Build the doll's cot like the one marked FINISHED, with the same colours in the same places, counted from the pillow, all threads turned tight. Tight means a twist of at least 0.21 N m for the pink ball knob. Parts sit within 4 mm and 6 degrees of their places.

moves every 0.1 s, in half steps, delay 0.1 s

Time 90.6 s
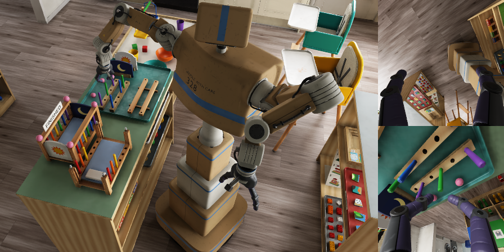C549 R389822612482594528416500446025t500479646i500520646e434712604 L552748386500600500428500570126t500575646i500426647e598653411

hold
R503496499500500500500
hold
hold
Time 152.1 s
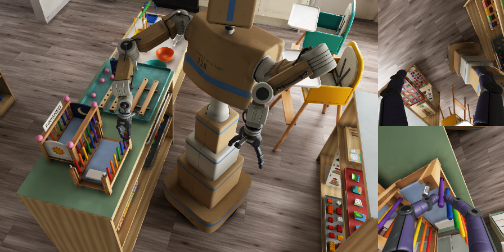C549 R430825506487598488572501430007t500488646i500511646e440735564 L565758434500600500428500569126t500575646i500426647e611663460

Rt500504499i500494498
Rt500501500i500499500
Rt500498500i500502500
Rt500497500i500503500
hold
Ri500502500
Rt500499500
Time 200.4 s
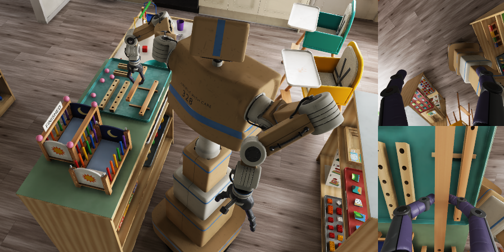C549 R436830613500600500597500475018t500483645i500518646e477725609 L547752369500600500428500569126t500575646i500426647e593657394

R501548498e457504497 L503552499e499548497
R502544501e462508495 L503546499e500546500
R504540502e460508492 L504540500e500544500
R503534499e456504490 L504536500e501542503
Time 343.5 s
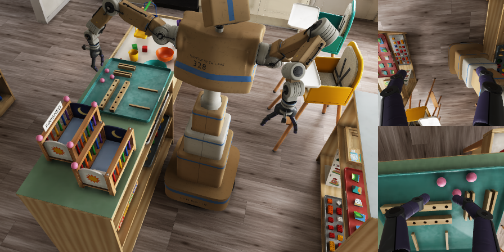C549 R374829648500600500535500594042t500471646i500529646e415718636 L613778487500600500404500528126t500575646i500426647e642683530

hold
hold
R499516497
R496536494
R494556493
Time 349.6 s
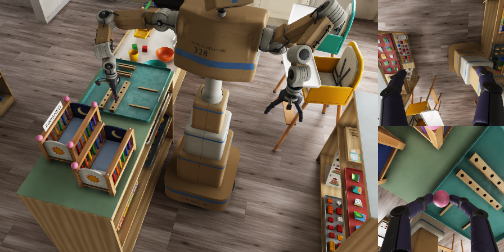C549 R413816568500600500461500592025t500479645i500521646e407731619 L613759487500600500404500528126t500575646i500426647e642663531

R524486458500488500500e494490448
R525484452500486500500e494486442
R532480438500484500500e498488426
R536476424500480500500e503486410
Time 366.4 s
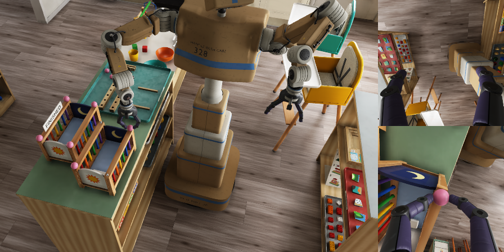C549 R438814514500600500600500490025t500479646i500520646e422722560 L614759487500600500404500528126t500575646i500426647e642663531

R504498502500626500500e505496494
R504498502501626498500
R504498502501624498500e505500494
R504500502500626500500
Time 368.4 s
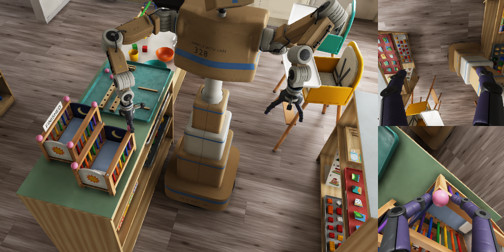C549 R439814514500600500549500413035t500474646i500526646e423718558 L614759487500600500404500528126t500575646i500426647e642663531

R501498503500374500500
R501498503499372502500
R499498502499372502500
R501496503500374500500e502496496
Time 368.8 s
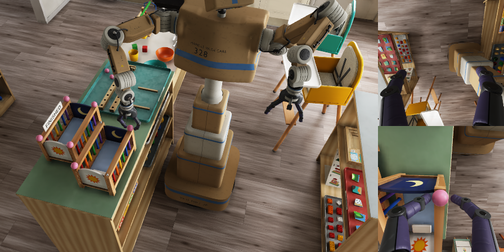C549 R439814514500600500599500485035t500474646i500526646e424715558 L614759487500600500404500528126t500575646i500426647e642663531

R501496503500372500500
R500498504500376500500e504502495
R501498503500372500500
R500498504500372500500e501504498
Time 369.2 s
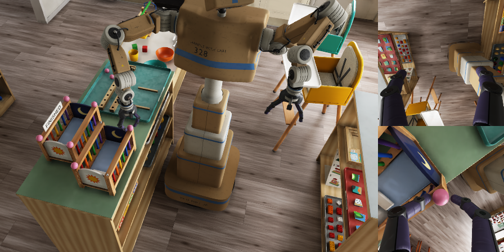C549 R439814514500600500574500567035t500474646i500526646e425713557 L614759487500600500404500528126t500575646i500426647e642663531

R499496502498372499500e500508500
R499498502500374500500
R501498503499372502500e502500496
R501496503497370501500
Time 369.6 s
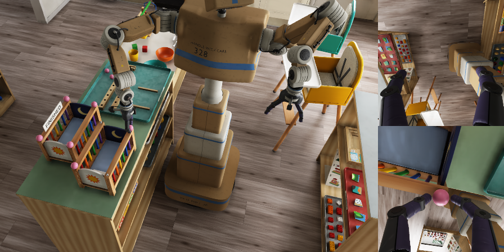C549 R438814514501600500494500600035t500474646i500526646e425714557 L614759487500600500404500528126t500575646i500426647e642663531

R501498503500374500500t500504500i500495500e498504499
R501498503500374500500
R501498503500384500500t500504500e501506498
R499496502500422500500t500501500
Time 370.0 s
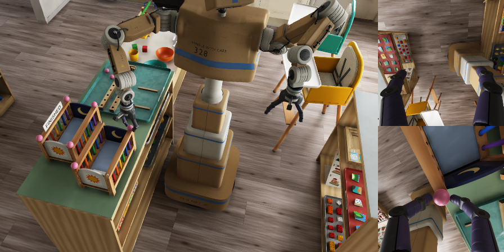C549 R438814514500600500418500558030t500477646i500524647e425714557 L614759487500600500404500528126t500575646i500426647e642663531

R499498502500478500500t500508497i500485495
R501496503500544500500t500517493i500474489
R501498503500596500500t500520491i500470486
R501498503500622500500t500518493i500473488
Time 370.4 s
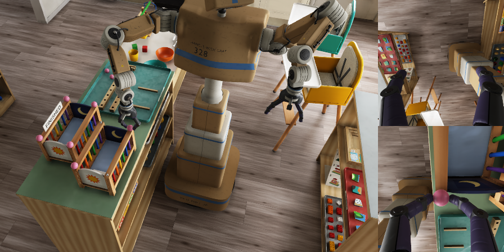C549 R438814514500600500408500538025t500479645i500521646e424714557 L614759487500600500404500528126t500575646i500426647e642663531

R501498503500626500500t500519493i500472488
R501498503500628500500e499518502
R503498504500628500500t500518493
R503498504500628500500i500473489e499512497
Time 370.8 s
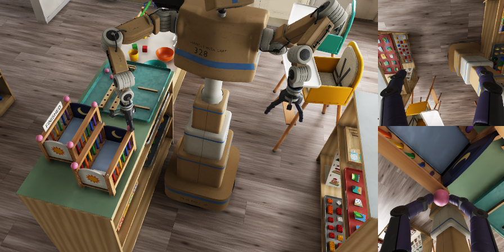C549 R438814514500600500470500595024t500480645i500520646e423718559 L614759487500600500404500528126t500575646i500426647e642663531

R503498504500624500500t500517493i500474489
R503498504500628500500t500516494i500475490
R503498504500628500500i500476490e502514496
R503498504500628500500i500477491e504504497
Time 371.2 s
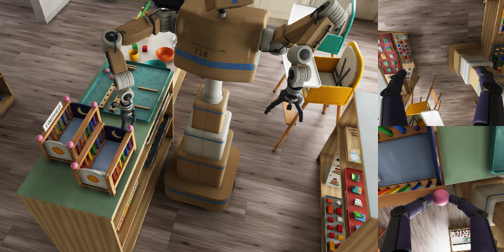C549 R438814514500600500555500583024t500479645i500520646e422721560 L614759487500600500404500528126t500575646i500426647e642663531

R503498504500628500500t500515494e504500491
R503498504501626498500i500478491e503500493
R501498503501628498500t500515495i500479492
R501498503500628500500e504506497
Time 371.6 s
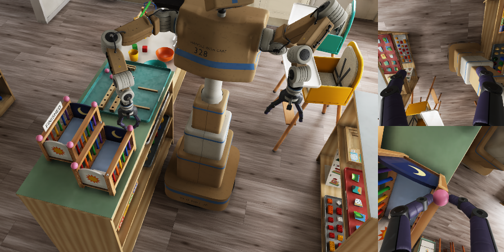C549 R438814514500600500600500509024t500479645i500520646e422722560 L614759487500600500404500528126t500575646i500426647e642663531

R501498503500626500500e504498495
R501498503500628500500e504498495
R503498504500628500500t500514495i500480492e504504497
R503498504500628500500e504504497
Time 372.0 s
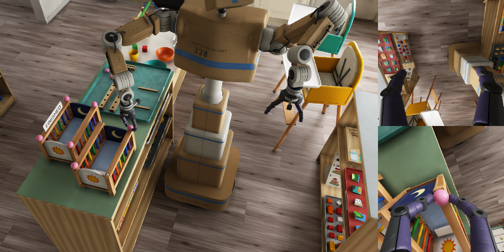C549 R438814514500600500569500428024t500479645i500520646e422722560 L614759487500600500404500528126t500575646i500426647e642663531

R502498501498624499500e503500495
R501498503498626499500i500481493
R501498503498620499500t500510496i500485495e502498496
R502498501500582500500t500503499i500495499
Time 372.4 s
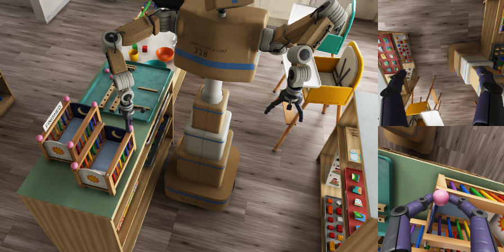C549 R438814514500600500486500401024t500479645i500520646e422723560 L614759487500600500404500528126t500575646i500426647e642663531

R502498501500542500500t500499500i500501500
Rt500497500i500503500
Rt500497500i500503500
hold
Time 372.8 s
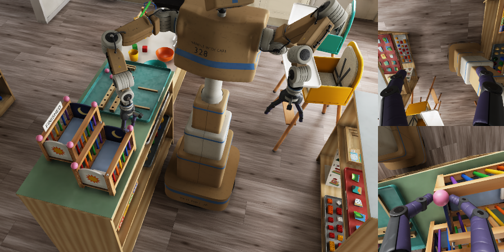C549 R438814514500600500449500414028t500477645i500522646e422722560 L614759487500600500404500528126t500575646i500426647e642663531

R501498503500500500500
R501498503500492500500t500499500i500502500
R501498503500452500500t500499500
R501496503500406500500t500498500
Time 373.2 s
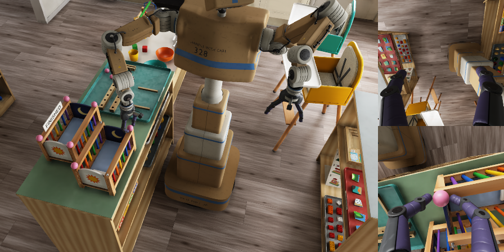C549 R438815514500600500454500411033t500475645i500525646e422722559 L614759487500600500404500528126t500575646i500426647e642663531

R500496504500380500500
R501496503500374500500e507480490
R501498503500372500500
R501498503500372500500
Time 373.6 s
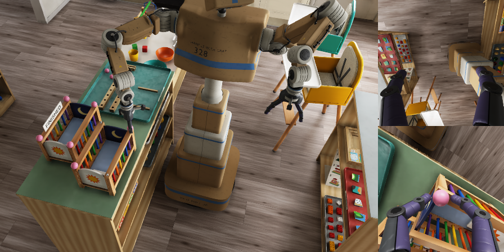C549 R438815514500600500535500406036t500473645i500526647e423719559 L614759487500600500404500528126t500575646i500426647e642663531

R501498503500374500500e510476489
R501496503500374500500
R501496503500374500500
R501498503500374500500e504498495
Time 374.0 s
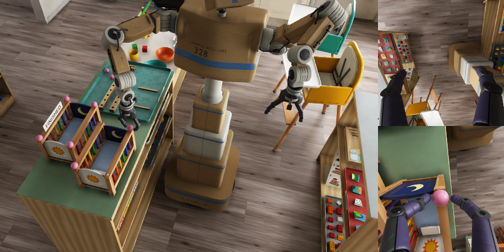C549 R439815514500600500595500468036t500473645i500526647e424715557 L614759487500600500404500528126t500575646i500426647e642663531

R501498503498374499500
R500498504500372500500e501502498
R499496502500372500500e502500496
R501498503500374500500e502502496
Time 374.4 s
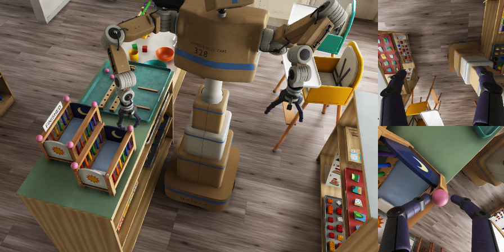C549 R439814514500600500584500555036t500473645i500526647e425714557 L614759487500600500404500528126t500575646i500426647e642663531

R501498503500374500500e501502498
R501498503499372502500e501506498
R498496504500372500500
R501496503500374500500e502500496
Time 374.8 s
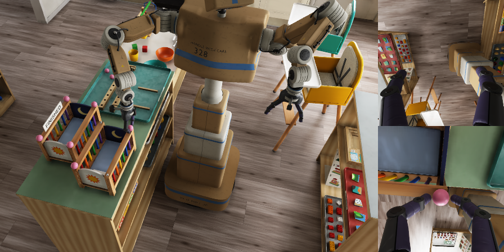C549 R439815514500600500509500600036t500473645i500526647e425714557 L614759487500600500404500528126t500575646i500426647e642663531

R501498503498374499500e504504497
R501498503498374499500t500504500i500495500e504504497
R499498502500372500500e502500496
R499496502499382502500
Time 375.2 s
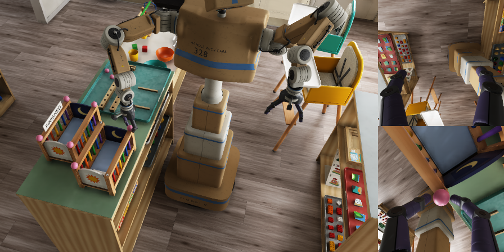C549 R439815514501600500429500570033t500475645i500524647e425714557 L614759487500600500404500528126t500575646i500426647e642663531

R501498503500424500500t500504501i500501500e504504495
R501498503500476500500t500503499i500493498
R501498503500544500500t500512496i500480493
R501498503500594500500t500519492i500468486
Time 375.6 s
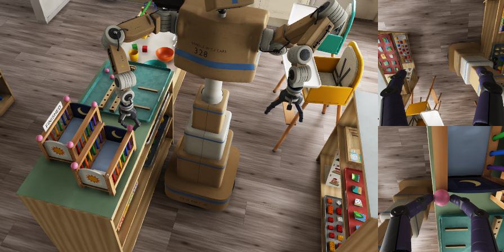C549 R438815514500600500407500536028t500478646i500523647e425714557 L614759487500600500404500528126t500575646i500426647e642663531

R501498503500620500500
R501498503500624500500t500518493
R501498503500628500500t500517493i500473488e499516502
R501498503500626500500t500516494i500474490
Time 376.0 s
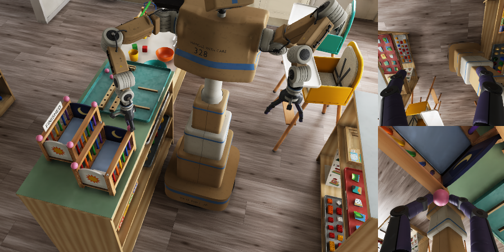C549 R438815514500600500464500593024t500479645i500520646e423718558 L614759487500600500404500528126t500575646i500426647e642663531

R501498503500630500500i500476490
R501498503500628500500t500515494e500516500
R501498503500628500500t500515495i500477491
R501498503500628500500t500514495i500478491
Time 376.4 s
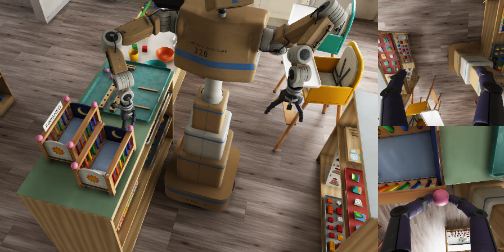C549 R438815514500600500551500586024t500479645i500520646e422721559 L614759487500600500404500528126t500575646i500426647e642663531

R503498504500626500500e503502499
R501498503500626500500i500479492
R501498503500628500500t500514495e504496495
R501498503500626500500e504500495
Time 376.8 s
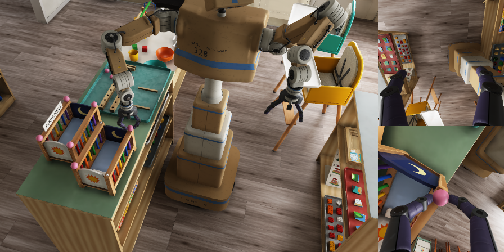C549 R438815514500600500599500514025t500479645i500520646e422722560 L614759487500600500404500528126t500575646i500426647e642663531

R503498504500628500500e504500495
R503498504501628498500t500513495i500480492e504504497
R503498504501628498500i500480493e504500495
R503498504501628498500e504502497
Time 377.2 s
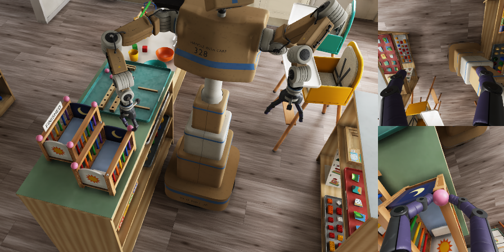C549 R438815514500600500573500432025t500479645i500520646e422722560 L614759487500600500404500528126t500575646i500426647e642663531

R503498504500628500500e504502497
R503498504500628500500e504500497
R503498504500624500500
R503498504500618500500t500510497i500485495
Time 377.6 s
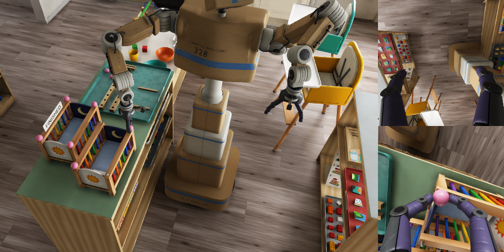C549 R438815514500600500491500400025t500479645i500520646e422722560 L614759487500600500404500528126t500575646i500426647e642663531

R501498503500582500500t500503499i500495498
R501498503500540500500t500499500i500501500
R502498501500514500500t500497500i500503500
Rt500496500i500503500
